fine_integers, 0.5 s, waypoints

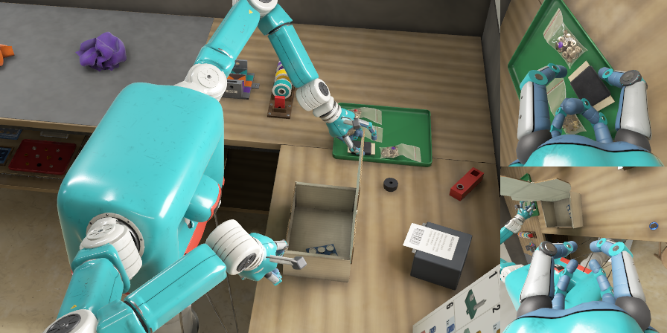R 336 -205 314, 13 57 -81, -67 -55 -49, 30, tips 0 -22 123, 22 0 123, 0 21 123, -22 0 123. L 416 495 25, 64 13 -76, 19 -98 -1, 60, tips 0 37 123, 40 0 123, 0 -37 123, 17 0 79. Base. Camera 570 -1098 1454, -21 69 -69, 96 27 -1
33642,-20513,31387,-23326,9720,1350,2952,0,-2177,12318,2162,0,12317,0,2115,12316,-2164,0,12318,41608,49503,2536,-28706,-2644,-10592,6015,0,3689,12327,3968,0,12321,0,-3667,12284,1719,0,7898,0,0,0

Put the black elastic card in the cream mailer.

33643,-20520,31386,-23327,9721,1356,2938,0,-2163,12349,2216,0,12317,0,2121,12317,-2219,0,12319,41447,50423,2557,-28693,-2639,-10598,5983,0,3667,12323,4001,0,12325,0,-3699,12290,1700,0,7949,10,0,5
